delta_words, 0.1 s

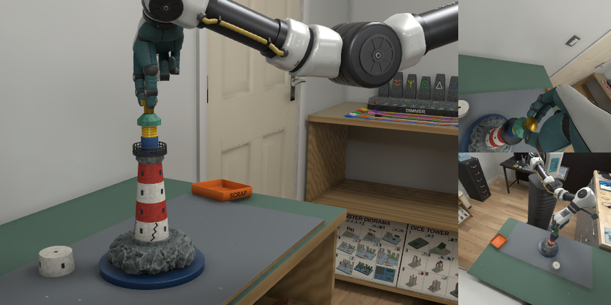R -127 121 914, 0 100 0, -29 0 96, 18, tips 16 29 124, 24 62 125, 6 61 125, -10 41 64, -21 39 58. Base. Camera 1268, 0 22 97, 100 -1 0

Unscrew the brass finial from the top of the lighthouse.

R away 1 ccw 22 close 16t501522493i498489497m499490496r500500497l501500498 B500500500
